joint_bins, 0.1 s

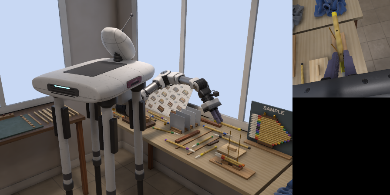R joints 15 108 77 111 83 57 -23, 312 -556 1049, -22 -61 -76, -94 34 0, 13. Torso joints 574. Base. Camera -1072 -856 1665, 83 45 -33, 48 -88 -1

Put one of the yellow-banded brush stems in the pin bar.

129 127 130 128 130 127 127 0 128 128 128 128
